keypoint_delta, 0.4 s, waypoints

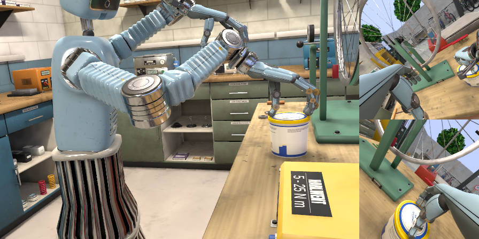R 280 209 896, 0 100 0, 99 0 -14, 74, tips 16 44 128, 25 134 127, 6 135 127, -11 135 122, -28 138 106. L 138 31 1109, 0 100 0, -100 0 -3, 108, tips 16 -23 126, 25 -155 127, 6 -155 127, -11 -156 122, -28 -156 103. Camera 331, -2 23 97, 100 9 0

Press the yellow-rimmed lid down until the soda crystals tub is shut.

R499513500495500501504500500t500500500i500500500m500501500r500500500l500500500 L500500500
